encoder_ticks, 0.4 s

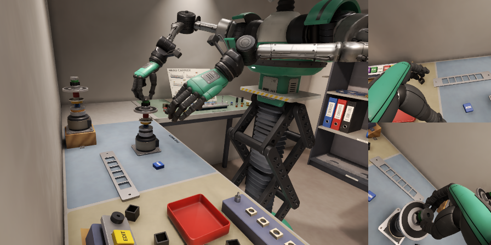R joints 112 50 -125 108 62 -44 62, 523 -166 228, -1 -1 -100, 98 20 -1, 22, tips 15 28 124, 24 65 126, 6 65 125, -10 42 57, -21 41 51. L joints 68 62 -77 119 -137 54 -88, 507 134 252, 13 -46 -88, -97 -26 0, 96, tips 15 12 123, 21 -106 124, 4 -106 125, -13 -107 122, -28 -104 102. Torso joints 349. Base. Camera 798 660 408, -46 -83 -31, -88 47 5
3321,2612,624,3281,2754,1542,2752,22,15,28,124,24,65,126,6,65,125,-10,42,57,-21,41,51,2827,2758,1168,3406,491,2665,1052,96,15,12,123,21,-106,124,4,-106,125,-13,-107,122,-28,-104,102,349,0,0,2048

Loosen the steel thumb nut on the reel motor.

3263,2653,685,3177,3177,1655,2000,7,16,45,120,22,55,123,6,58,122,-10,42,56,-21,42,51,2827,2757,1167,3406,491,2666,1053,96,15,12,123,21,-106,124,4,-106,125,-13,-107,122,-28,-104,102,349,0,0,2048
